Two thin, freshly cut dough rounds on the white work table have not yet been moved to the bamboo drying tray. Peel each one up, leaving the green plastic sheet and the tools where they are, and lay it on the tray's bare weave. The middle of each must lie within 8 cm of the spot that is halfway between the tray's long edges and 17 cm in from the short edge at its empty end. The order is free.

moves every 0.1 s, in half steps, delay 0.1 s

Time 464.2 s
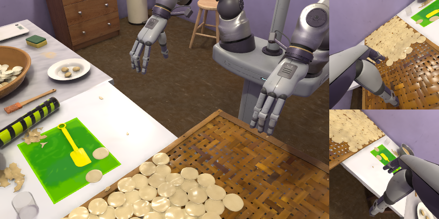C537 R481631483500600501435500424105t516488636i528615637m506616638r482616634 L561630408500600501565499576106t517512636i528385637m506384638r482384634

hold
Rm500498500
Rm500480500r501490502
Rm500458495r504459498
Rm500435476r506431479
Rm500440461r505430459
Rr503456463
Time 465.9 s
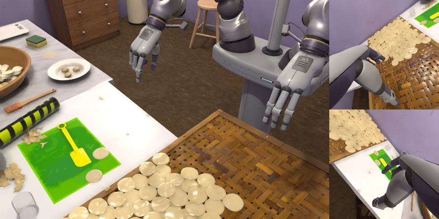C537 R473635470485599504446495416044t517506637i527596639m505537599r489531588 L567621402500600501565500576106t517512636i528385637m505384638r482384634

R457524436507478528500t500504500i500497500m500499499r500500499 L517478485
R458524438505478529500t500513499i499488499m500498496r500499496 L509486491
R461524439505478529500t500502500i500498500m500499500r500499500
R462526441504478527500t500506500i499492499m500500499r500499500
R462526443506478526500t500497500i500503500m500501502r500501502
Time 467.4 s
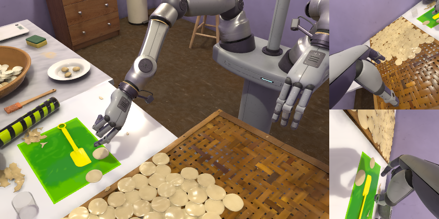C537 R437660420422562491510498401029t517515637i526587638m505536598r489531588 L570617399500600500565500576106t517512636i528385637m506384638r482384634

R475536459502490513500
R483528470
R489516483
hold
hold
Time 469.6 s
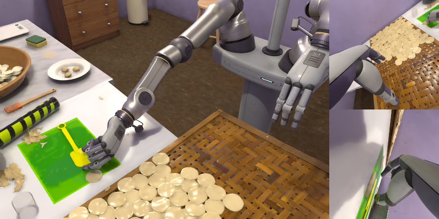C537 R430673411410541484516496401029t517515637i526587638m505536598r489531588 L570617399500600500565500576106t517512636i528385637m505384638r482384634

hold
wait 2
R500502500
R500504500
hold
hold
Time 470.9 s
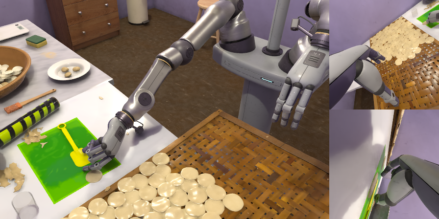C537 R430674411410541484516496401029t517515637i526587638m506536598r489531588 L570617399500600500565500576106t517512636i528385637m506384638r482384634

hold
hold
R500498500503498496500
R499498503506494490500
R499496503508490485500
R499498503508488485500
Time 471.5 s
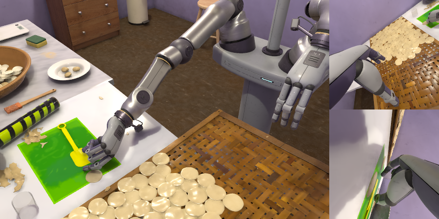C537 R430673411412544483518498402029t517515637i526587638m505536598r489531588 L570617399500600501565500576106t517512636i528385637m506384638r482384634

R500500500505492488500
R500506500
hold
hold
hold
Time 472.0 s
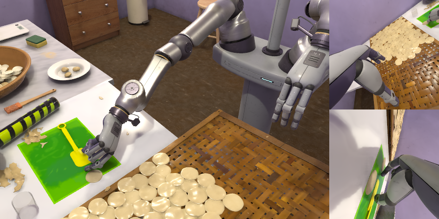C537 R430674411417552480524500403029t517515637i526587638m506536598r489531588 L570617399500600500565500576106t517512636i528385637m506384638r482384634

R502502499
R508502494
R516502487
R522502482i500501500
R526502480
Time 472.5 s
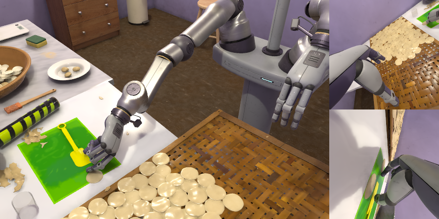C537 R433674409417552480523500403029t517515637i526586638m506536598r489531588 L570617399500600500565500576106t517512636i528385637m505384638r482384634

R528502479
R527502482i500502500
R517502489
hold
Ri500502500
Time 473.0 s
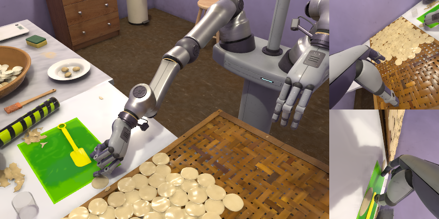C537 R437674406417552480523500403029t517515637i526586638m505536598r489531588 L570617399500600500565500576106t517512636i528385637m505384638r482384634

hold
R500500500i500503500
R497494504
R497490504500500500500
R508488494497500504500i500500501
R525494483494500505500i500499500
R531506478493500504500i500498500
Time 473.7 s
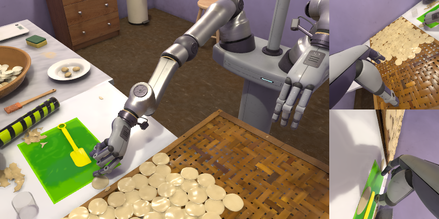C537 R438672405416551480523500403031t517515637i526589638m505536598r489531588 L570617399500600500565500576106t517512636i528385637m506384638r482384634

R527512482495500503500
R515512490
R504510498
R501508502501500497500
R504504503504502494500
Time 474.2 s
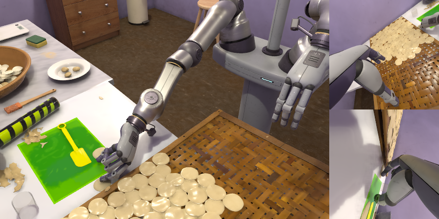C537 R443674402415548478523496403030t517515637i526587638m506536598r489531588 L570617399500600500565500576106t517512636i528385637m506384638r482384634

R511502508505502488500
R518502513506504481500
R524500521508508476500
R531500522511512472500
R534500528509516469500
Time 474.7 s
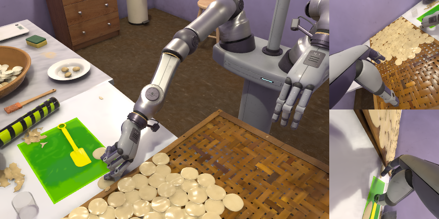C537 R447674404421559483519497402030t517515637i526587638m505536598r489531588 L570617399500600501565500576106t517512636i528385637m506384638r482384634

R538502530507520470500
R537502533508524471500
R539504534507526474500
R539504534504528476500
R536506536503530479500
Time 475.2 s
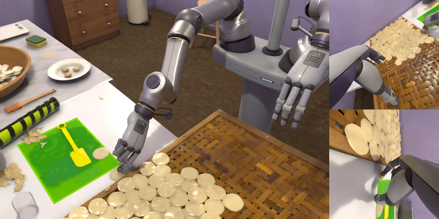C537 R457674412438579500499499400030t517515637i526588638m506536598r489531588 L570617399500600501565500576106t517512636i528385637m506384638r482384634

R534506537504530480500
R532506538502532481500i500498500
R535506539500534482500
R533506539501534484500i500497500
R530506538500534487500i500496500
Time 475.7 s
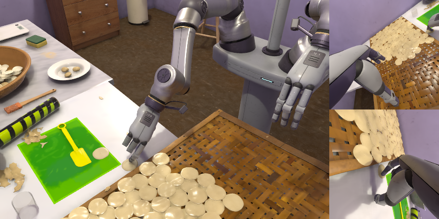C537 R467674421455588514471500404031t517515637i526589638m505536598r489531588 L570617399500600501565500576106t517512636i528385637m505384638r482384634

R530506538500534487500
R531504540499536489500
R532504542499536489500i500496500
R533504544497536490500
R534504546498536492500
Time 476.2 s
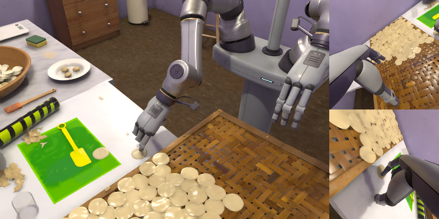C537 R476674432471593522442502418030t517515637i526587638m506536598r489531588 L570617399500600501565500576106t517512636i528385637m505384638r482384634

R538504548499536494500
R538504550499534494500
R539504552499530494500
R539504547500524496500i500499500
R531504540501516497500
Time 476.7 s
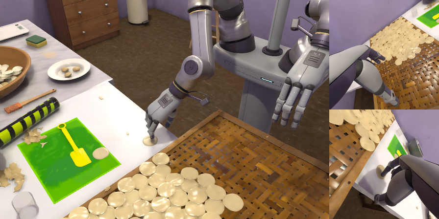C537 R486674444484595526420503440029t517515637i526586638m505536598r489531588 L570617399500600501565500576106t517512636i528385637m506384638r482384634

R523504529
R512504514
Ri500499500
hold
Ri500499500
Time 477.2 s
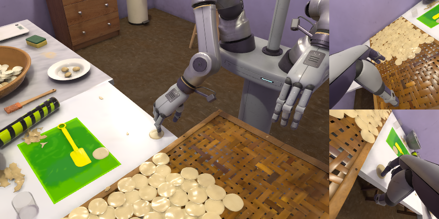C537 R492673450486595526416503446030t517515637i526586638m506536598r489531588 L570617399500600500565500576106t517512636i528385637m506384638r482384634

R500502500i500500501
R500496500
R496492497
R487496484i500500499
R481502476
R487510482
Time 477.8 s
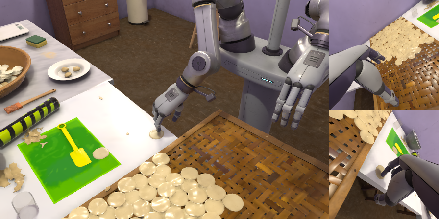C537 R491673449487595527416504446030t517515637i526586639m506536598r489531588 L570617399500600500565500576106t517512636i528385637m505384638r482384634

R495512494
R500510500
Ri500503501
hold
R501508502i500504501
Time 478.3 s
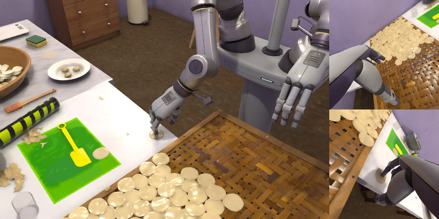C537 R489674447486595526416503446029t517515637i526584638m506536598r489531588 L570617400500600500565500576106t517512636i528385637m506384638r482384634

R501508502501500497500
Ri500505501
R504508503
R513508512i501506500
R523508520502500499500
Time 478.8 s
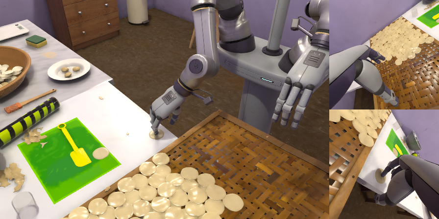C537 R490673448487596526416503446031t517515637i526588639m506536598r489531588 L570617399500600500565500576106t517512636i528385637m505384638r482384634

R529508526
R529508526
R522508518i500496500
R515504513499500498500i500495500
R510496511493498504500i499494500
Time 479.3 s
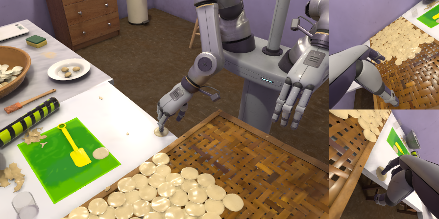C537 R495674452486596525416502446032t517515637i526591638m505536598r489531588 L570617399500600501565500576106t517512636i528385637m506384638r482384634

R504488509485498510500t500502500i500497500
R501482506479498515500t500499500
R501484506475496517500t500506500i499494500m500500499r500499499
R498496505471496519500t500501500i500497500m500500501r500499500
R497506504471496519500t500504500i500495500r500500501
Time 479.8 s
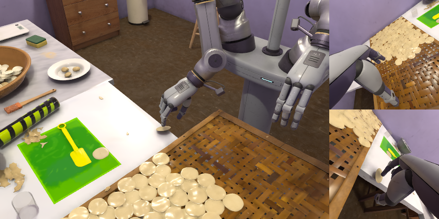C537 R496670453473596508418481445027t517517637i526585638m506536598r489530588 L570617399500600501565500576106t517512636i528385637m505384638r482384634

R499512503471494519500t500502500i500497500m500500501r500501500
R498512501471494519500t500509499i499491499m500499496r500500496
R498520501470496517500t500503500i500497500m500500499r500501500
R498526501471496519500t500505499i499494499m500500499r500499500
R496528500471496519500t501511498i499488498m500499496r500499497
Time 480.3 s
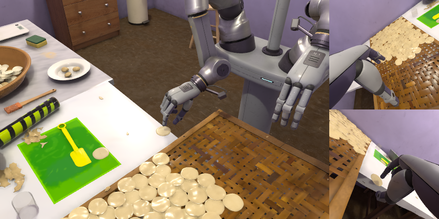C537 R495674452457588481427453451017t517523637i525578638m506536597r489531586 L570617399500600500565500576106t517512636i528385637m505384638r482384634

R496526497473496518500t500499500i500501500m500500502r500500501
R494516492480498514500t500503500i500498500m500500501r500500501
R492506488488500513500t499497501i500504501m500501504r500501503
R492502488494500510500t500501500i500498500m500501501r500500501
R495502489496500509500t500506499i499493499m500499497r500499497
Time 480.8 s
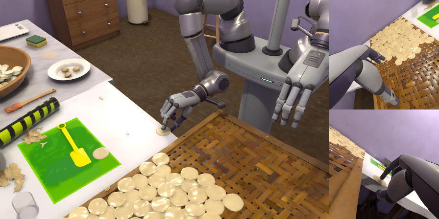C537 R493677450446576465436435459012t517527636i525574637m505536598r489531588 L570617399500600500565500576106t517512636i528385637m505384638r482384634

R496502493t500499501i500502501m500501500r500500501
R498500496499500503500t500503500i500499500m500500499r500500499
Rt500497501i501505501m500501502r500501502
hold
hold
R496502497
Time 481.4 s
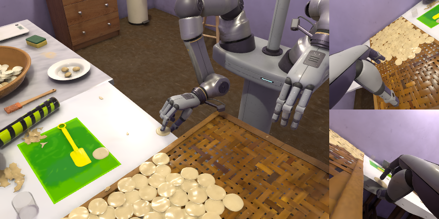C537 R492677449443574463438432460011t517528637i525575638m506536598r489531588 L570617399500600500565500576106t517512636i528385637m506384638r482384634

R493500495
R493500495
R493500495
R493500495
R493500495
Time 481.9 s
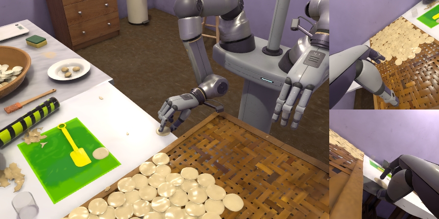C537 R490677448443574463438432460012t517527637i525575638m505537598r489531588 L570617399500600500565500576106t517512636i528385637m506384638r482384634

R500500500
Rt500501500
hold
hold
Rt500501500
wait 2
R504498503
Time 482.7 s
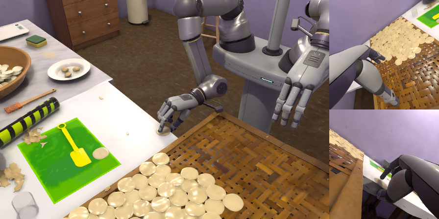C537 R490677447443574463438432460013t517526637i525575638m505537598r489531588 L570617399500600500565500576106t517512636i528385637m506384638r482384634

R508498507
R507494505
R504492503
R501488502
R500488500t500502500i500499500
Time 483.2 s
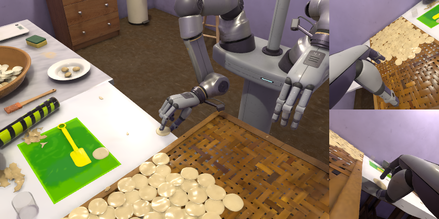C537 R491676448443574463438432460012t517527637i525575638m505537598r489531588 L570617399500600501565500576106t517512636i528385637m506384638r482384634

R502488499t500506500i500496500
R503490501
R501492502t500505500i500496500
R500494500t500505500i500496500
Rt500505500i500496500
